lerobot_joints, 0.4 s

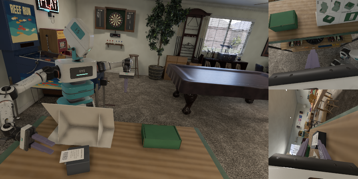R joints 60 66 -76 64 0 37 -21, 671 -410 941, 81 55 -19, -10 -19 -98, 40. L joints 117 75 -99 121 -78 74 7, 448 256 1030, 36 -30 -88, -65 -76 -1, 0. Torso joints 325. Base. Camera 1363 -523 1548, -67 64 -38, 67 74 9
{"right_j1.pos": 59.8, "right_j2.pos": 65.9, "right_j3.pos": -75.6, "right_j4.pos": 63.6, "right_j5.pos": 0.3, "right_j6.pos": 36.7, "right_j7.pos": -20.6, "right_grip.pos": 31, "left_j1.pos": 117.3, "left_j2.pos": 74.6, "left_j3.pos": -98.6, "left_j4.pos": 120.7, "left_j5.pos": -78.1, "left_j6.pos": 73.8, "left_j7.pos": 6.8, "left_grip.pos": 0, "t1.pos": 324.7, "forward.pos": 0.0, "left.pos": 0.0, "turn_left.pos": 0.0}

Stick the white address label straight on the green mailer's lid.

{"right_j1.pos": 58.7, "right_j2.pos": 57.5, "right_j3.pos": -76.3, "right_j4.pos": 53.6, "right_j5.pos": 4.2, "right_j6.pos": 39.2, "right_j7.pos": -25.9, "right_grip.pos": 31, "left_j1.pos": 117.4, "left_j2.pos": 74.6, "left_j3.pos": -98.6, "left_j4.pos": 120.7, "left_j5.pos": -78.1, "left_j6.pos": 73.8, "left_j7.pos": 6.8, "left_grip.pos": 0, "t1.pos": 324.7, "forward.pos": 0.0, "left.pos": 0.0, "turn_left.pos": 0.0}
